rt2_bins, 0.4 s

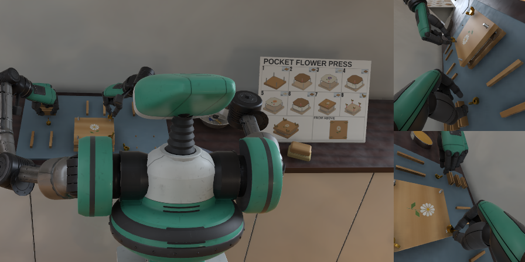R 624 139 77, 13 -1 -99, 63 77 7, 0, tips 15 42 124, 16 54 125, 7 45 63, -10 43 56, -22 42 51. L 646 355 60, 39 -2 -92, -12 99 -8, 7, tips 15 -31 124, 16 -62 125, 6 -43 74, -10 -40 66, -22 -39 60. Base. Camera -918 218 1184, 78 -19 -60, -15 -98 12

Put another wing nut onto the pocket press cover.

0 127 130 128 108 96 129 254 130 128 129 128 128 128 128 128 128 128 128 128 128 128 128 128 128 128 128 128 128 235 128 128 128 128 128 128 128 128 128 128 128 128 128 128 128 128 128 128
